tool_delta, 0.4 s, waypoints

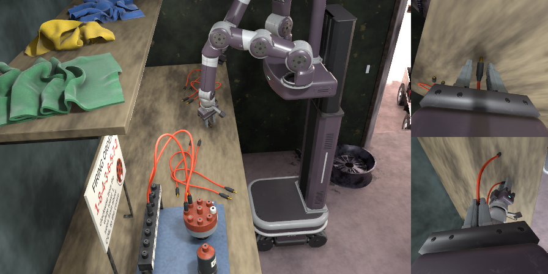R -42 733 1528, -48 88 -3, 88 48 -5, 6. L -41 980 1483, 0 94 34, -78 21 -59, 34. Base. Camera 1831, -3 58 81, 100 6 0

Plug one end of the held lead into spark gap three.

R500500500500500500494 L500501500499500500466 B500500500
